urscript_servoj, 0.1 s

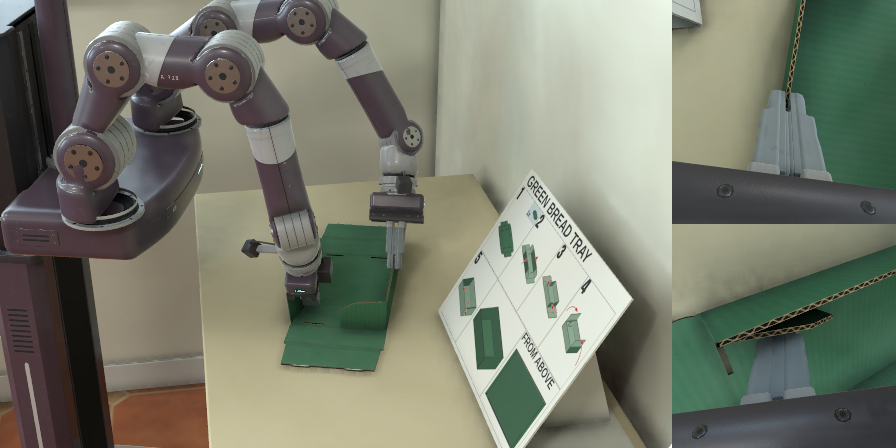R joints 1 22 58 89 74 31 -71, 374 -82 29, 3 49 -87, -1 87 49, 0. L joints -8 54 13 83 55 39 51, 511 9 57, 0 -52 -85, -100 1 -1, 2. Torso joints 718. Base. Camera 635 -1638 980, -12 88 -46, 99 13 -1
servoj([0.0094, 0.3797, 1.0122, 1.5555, 1.2833, 0.5377, -1.2437]) # right
rq_move(255) # right
servoj([-0.1413, 0.9468, 0.2231, 1.4434, 0.9519, 0.6839, 0.8959]) # left
rq_move(250) # left
set_torso([0.718])
set_base([0.000, 0.000, 0.0000])

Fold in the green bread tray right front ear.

servoj([0.0202, 0.3826, 1.0076, 1.5557, 1.2740, 0.5445, -1.2422]) # right
servoj([-0.1463, 0.9587, 0.2312, 1.4399, 0.9679, 0.6674, 0.8911]) # left
rq_move(255) # left
